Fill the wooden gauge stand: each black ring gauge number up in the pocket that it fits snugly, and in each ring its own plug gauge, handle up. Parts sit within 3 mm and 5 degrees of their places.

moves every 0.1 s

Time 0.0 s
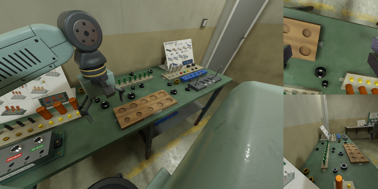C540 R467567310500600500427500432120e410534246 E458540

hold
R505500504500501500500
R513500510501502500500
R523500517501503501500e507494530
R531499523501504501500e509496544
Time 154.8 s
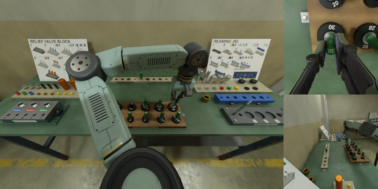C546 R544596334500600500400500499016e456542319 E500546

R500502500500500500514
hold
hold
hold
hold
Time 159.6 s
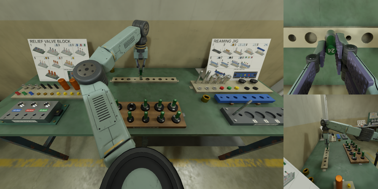C546 R496588397500600501400500499016e454550322 E500546

R490489451
R489494446
R489495446
R489495446
R489495446
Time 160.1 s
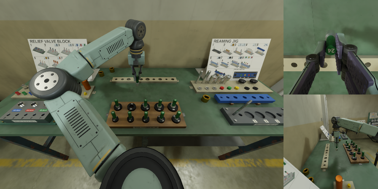C546 R491585370500600502400500499016e436548305 E500546

R489495447
R489495446
R489495446e477498462
R489496447e479499461
R490500453e482502465
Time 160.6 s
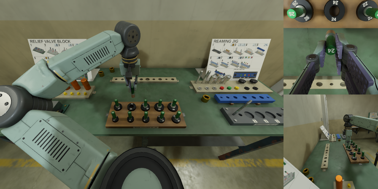C546 R486582343500600502400500499016e423547285 E500546

R492505462e487497467
R495511476e493491473
R498514488e496494483
R499510496
hold
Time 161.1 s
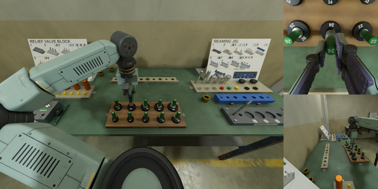C546 R484587334500600500400500499016e419546274 E500546

hold
hold
R500504500
R500508500
R500510500
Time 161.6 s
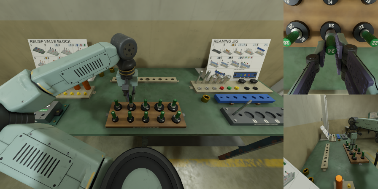C546 R484589334500600500400500499016e419547274 E500546

R500509500
R500510499
R500511499
R500512500
R500511500
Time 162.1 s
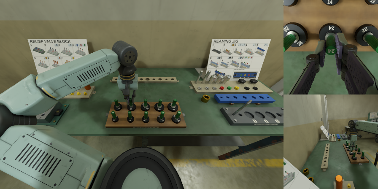C546 R484595334500600500400500499016e418549274 E500546

R500507500
hold
hold
R499501500500500500514
hold
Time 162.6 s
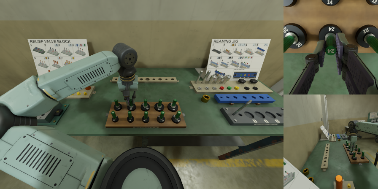C546 R484596334500600500400500499020e418550274 E500546

hold
hold
hold
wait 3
R500490500
R501478500
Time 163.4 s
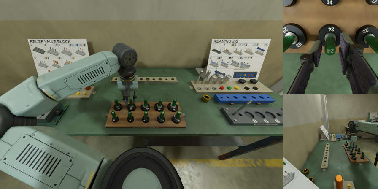C546 R484595333500600500400500499030e418550274 E500546

R505466495
R509462488501500500540e507478495
R517464477502500500540
R524469467502500500540
R528473462502500500540
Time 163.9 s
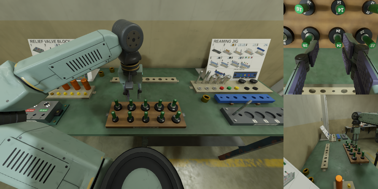C546 R491578325500600503400500499045e421540271 E500546

R528474461502500500540
R526476465502500500540e506490503
R523479469502500500540e506494508
R517485477502501499540
R512489484501501499540
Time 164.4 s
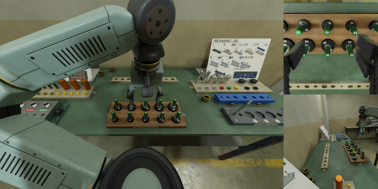C546 R503566309499600509400499499089e424534271 E500546

R507494491
hold
R500500500
hold
hold
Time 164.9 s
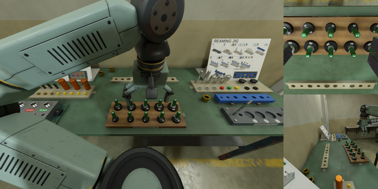C546 R505564307500600509400500500120e425533271 E500546

hold
hold
hold
hold
hold
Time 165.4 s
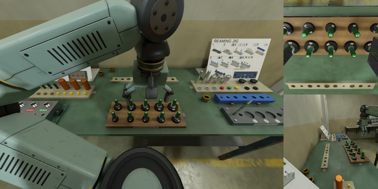C546 R505564307500600508400500500120e425533271 E500546

hold
hold
hold
hold
hold
